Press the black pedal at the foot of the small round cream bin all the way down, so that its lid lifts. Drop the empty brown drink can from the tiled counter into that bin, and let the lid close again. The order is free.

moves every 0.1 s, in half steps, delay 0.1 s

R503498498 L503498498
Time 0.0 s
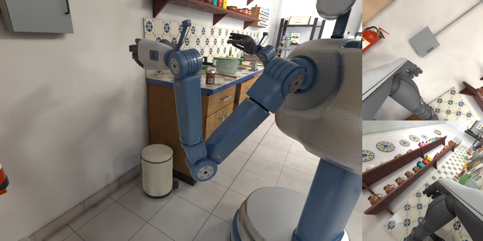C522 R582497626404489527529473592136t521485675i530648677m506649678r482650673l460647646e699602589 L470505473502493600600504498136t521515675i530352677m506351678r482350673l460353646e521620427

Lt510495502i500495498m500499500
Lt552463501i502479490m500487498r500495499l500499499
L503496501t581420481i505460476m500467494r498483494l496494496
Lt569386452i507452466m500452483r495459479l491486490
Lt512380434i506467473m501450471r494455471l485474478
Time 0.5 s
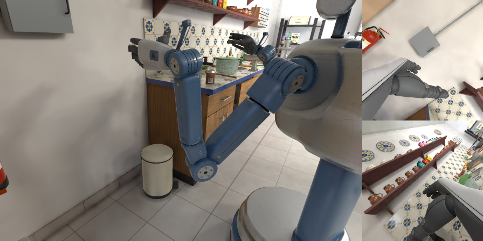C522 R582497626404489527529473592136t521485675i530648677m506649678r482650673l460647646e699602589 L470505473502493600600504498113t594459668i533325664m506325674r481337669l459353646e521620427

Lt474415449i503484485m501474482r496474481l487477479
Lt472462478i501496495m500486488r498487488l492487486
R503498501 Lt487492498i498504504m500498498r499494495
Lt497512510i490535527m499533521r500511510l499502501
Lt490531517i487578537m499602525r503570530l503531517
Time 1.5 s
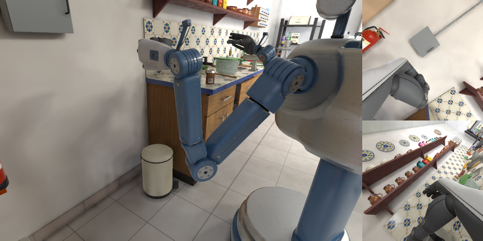C522 R582497626404489527529473592136t521485675i530648677m506649678r482650673l460647646e699602589 L470505473502493600600504498000t539430619i524428678m508438612r485443601l467446597e521620427

Lt495504497i500503499m500501497r500500496l501499493
R499502496499498496500t500503501i500497501m500496500r500496500l500497501 L506506508497500502500t496503497m500500495
R496508491499496491500t500507501i500493501m500493500r500493500l500495503 L506522523489500505500i500503499r500500499
R493518486498492482500t500510501i500490501m500490500r500490500l500493504 L508544543480502506500
R486528480498490472500t500510500i500490500m500490500r500490500 L509562559472502509500i500500501
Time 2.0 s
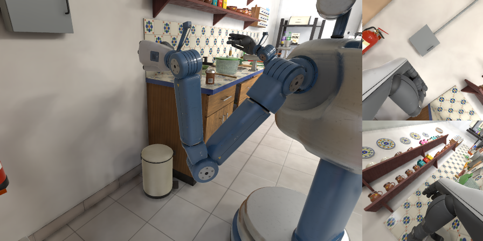C522 R581498625403493525526473593132t521490677i530642678m506644678r482644673l460643648e700601590 L471509476502499600600506498000t530437614i525432676m509438606r486443594l468445585e523621427

R481534476496488466500t500510500i500491500m500489500r500490500l501494503 L512572570468502510500i500501500
R481534476495488465500t500501500i500501500m500499500r500495500l501495502e526446538 L511576573466500511500i500499500
R481534476495486465500t500510501i500496500m500497500r500495500l500494503e523444537 L510578571466500511500
R481534476496486466500t500503500i500499500m500498500r500499500l500501500e515446533 L513578571467502513500
R479534476495486465500t500504500i500497500m500495500r500497500l500499500 L514578570467502513500i500498501
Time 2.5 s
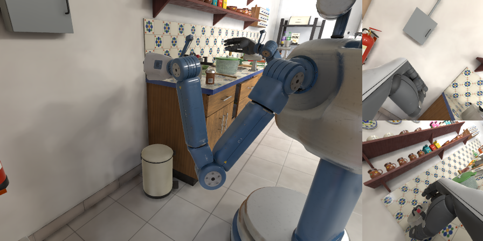C522 R576509619403521515508471596109t521503677i530633678m506634678r482632673l461634652e706590598 L472530494502527596599514494000t529438614i525435676m509438606r486443594l468445585e530626421

R479534476495488465500m500499500l500498501 L514580570467502513500
R479532476497488463500t500511500i500494500m500497500 L513582569467502513500
R479534476498488465500t500500499i500500499m500498500 L515582567469502514500
R479534476496486466500t500498500i500498500 L517584566469502514500
R477534474495486465500 L520586564470502513500i499499500
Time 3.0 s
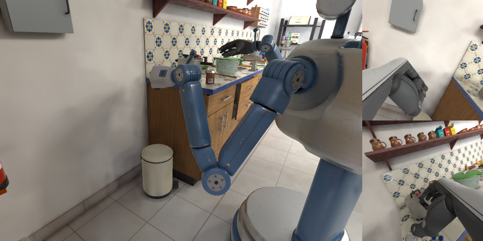C522 R570521613413550504490475596101t521508677i530630678m506629678r482630673l461632653e704578604 L475553512500553585596523486000t530437614i525433677m509438606r486443594l468445585e536628415

R477532474495488465500 L520586561471502515500
R475532474496488466500e463450516 L522588560473504517500
R479532476496490469500 L524590559473504517500
R484524480498492472500 L525590558474504515500
R489518484498492480500 L523576547479502515500
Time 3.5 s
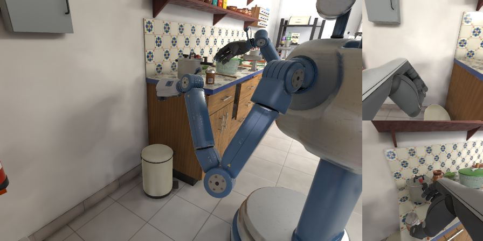C522 R564531606432573493475485596104t521504677i530629678m506629678r482630673l461632653e696567609 L480578527494573568592530476000t529438614i525435676m509438606r486443594l468445585e540629411

R492512488500494486500 L517554532485502510500
R498508494499498491500 L511530516492502506500
R501500497
L503500501
hold
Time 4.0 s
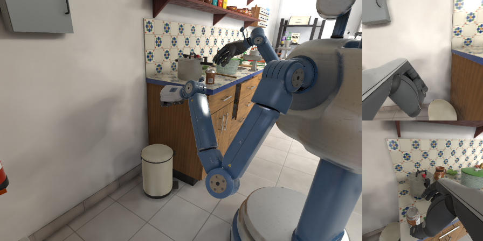C522 R563534604439579491470489595104t521504677i530629678m506629678r482630673l461632653e691563609 L482589533490579561590533472000t529438614i525435676m509438606r486443594l468445585e543630411

hold
hold
L502496499
R504496499 L502494499
hold
L503494498
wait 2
